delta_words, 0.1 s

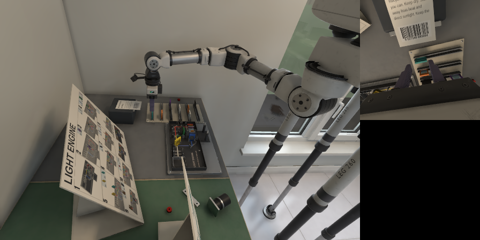R -87 508 771, 0 100 -1, -9 1 100, 44. Base. Camera 1389, 6 60 80, 100 -10 0

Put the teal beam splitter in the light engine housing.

R left 1 down 6 away 1 tipaway 0 B500500500
